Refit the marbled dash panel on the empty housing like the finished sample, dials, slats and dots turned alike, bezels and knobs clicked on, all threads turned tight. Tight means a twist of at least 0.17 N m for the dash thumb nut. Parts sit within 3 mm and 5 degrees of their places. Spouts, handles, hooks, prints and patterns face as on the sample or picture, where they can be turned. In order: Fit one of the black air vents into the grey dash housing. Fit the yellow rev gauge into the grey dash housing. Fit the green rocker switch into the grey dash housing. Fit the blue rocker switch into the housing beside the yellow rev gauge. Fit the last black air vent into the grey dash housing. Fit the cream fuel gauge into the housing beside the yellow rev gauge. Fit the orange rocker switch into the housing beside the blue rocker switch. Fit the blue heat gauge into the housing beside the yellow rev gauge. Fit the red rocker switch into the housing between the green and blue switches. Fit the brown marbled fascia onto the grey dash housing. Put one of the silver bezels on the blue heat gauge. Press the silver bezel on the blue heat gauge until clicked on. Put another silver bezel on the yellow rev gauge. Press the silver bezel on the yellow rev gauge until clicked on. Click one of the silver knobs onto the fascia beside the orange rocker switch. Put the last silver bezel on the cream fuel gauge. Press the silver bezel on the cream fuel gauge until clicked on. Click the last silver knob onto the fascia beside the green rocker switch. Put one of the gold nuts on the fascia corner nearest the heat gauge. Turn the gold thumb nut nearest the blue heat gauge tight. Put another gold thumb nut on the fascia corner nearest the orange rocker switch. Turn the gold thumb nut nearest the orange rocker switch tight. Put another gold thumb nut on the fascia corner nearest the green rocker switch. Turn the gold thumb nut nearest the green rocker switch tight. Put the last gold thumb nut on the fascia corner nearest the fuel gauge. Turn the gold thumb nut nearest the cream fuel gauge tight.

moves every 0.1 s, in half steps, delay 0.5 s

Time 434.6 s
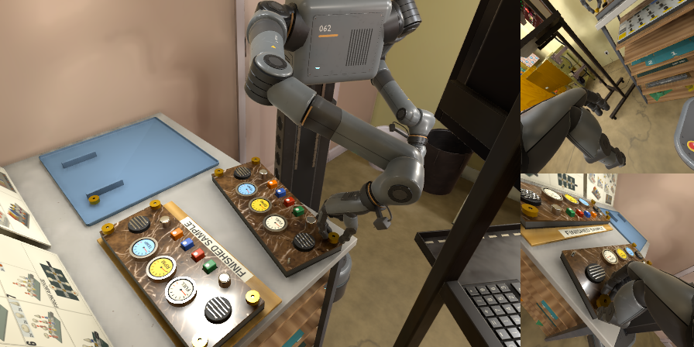C536 R547649392500600500416500555021t517528623i525566625m506566624r487540566e506571433 L631687494499600500527500596079t517502623i528406624m506405625r483404621e613609595

R500502502500558500500r500500497e508506500
R500502502500582498500
R500502502500600498500t505529488r500500497
R500502502500608498500t505528489i499484495e465508502
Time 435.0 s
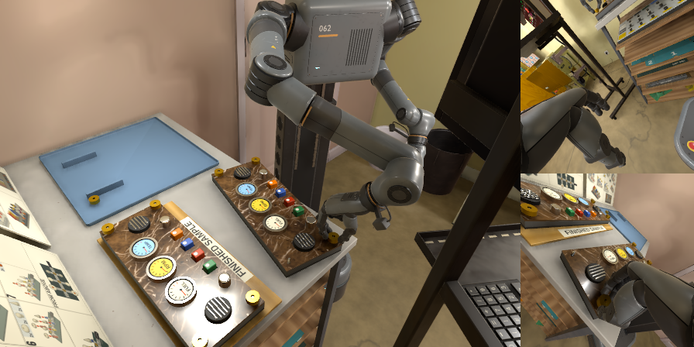C536 R547650392500600500417500556018t517530623i525565625m506564624r487541565e507571433 L631687494499600500527500596079t517502623i528406624m506405625r483404621e613609595

R500502502502610500500
R500502502502610500500t504526490i499485495m500487495r500501498e426498510
R500502502500610498500m500488495
R502502502498610498500t503525491i499486496r500501498e394488524
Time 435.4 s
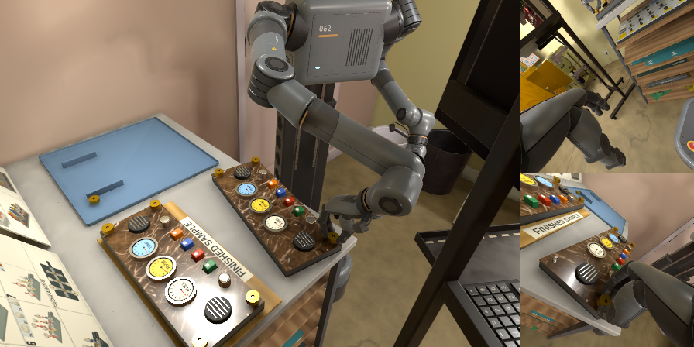C536 R546650392500600499447500585018t516530623i525564624m506564624r487541561e507572434 L631687494499600500527500596079t517502623i528406624m506405625r483404621e613609595

R502502502500610498500t503524491m500489496r500501499
R502500502500610500500r500501499
R502500502500608500500t503523492i499487496e408466543
R502502502500598498500m500490496
